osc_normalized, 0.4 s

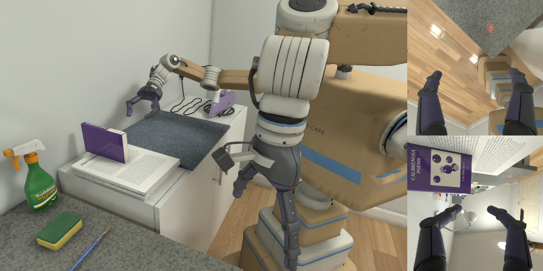R 556 -321 191, 50 77 -39, -84 55 0, 48, tips 0 -34 146, 0 31 146. L 455 279 242, 0 0 -100, 0 -100 0, 126, tips 0 75 146, 0 -74 147. Camera 655 513 533, -34 -82 -45, -93 36 5

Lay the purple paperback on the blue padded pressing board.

[0.272, 0.061, -0.080, -0.508, -0.218, 0.305, 0.21, 0.000, 0.000, 0.000, 0.000, 0.000, 0.000, -0.002, 0.002, 0.001, 0.000, 0.000, 0.000, -1.00, 0.000, 0.000, 0.000, 0.000, 0.000, 0.000]
